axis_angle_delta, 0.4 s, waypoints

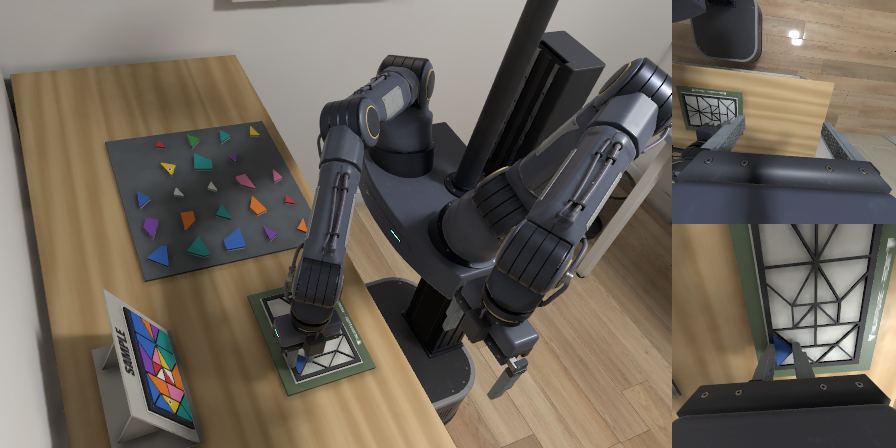R 483 253 25, 0 0 -100, -100 3 0, 24. L 330 462 272, 0 0 -100, 0 100 0, 110. Base. Camera 825 749 1000, -40 -57 -71, -89 42 16

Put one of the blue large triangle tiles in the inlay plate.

right position: -0.1 0.0 0.0; rotation: -0.11 0.13 -0.99 0.5; gripper: 3.9
base: 0.0 0.0 0.0
